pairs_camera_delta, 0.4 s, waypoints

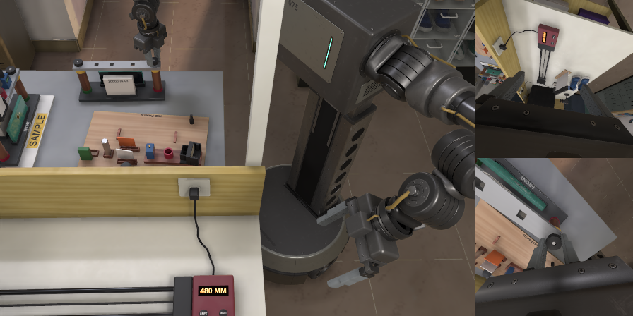R -284 -334 1543, -4 59 81, 55 -66 51, 28. L 168 167 822, -60 49 63, 5 81 -58, 110. Base. Camera 1226, 4 -58 -81

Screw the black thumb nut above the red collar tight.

R: position x=+0 y=+0 z=+0 rotation rx=-2.2 ry=+34.4 rz=+47.0 grip=-9 | L: position x=+1 y=+0 z=+0 rotation rx=+0.2 ry=+0.3 rz=-0.8
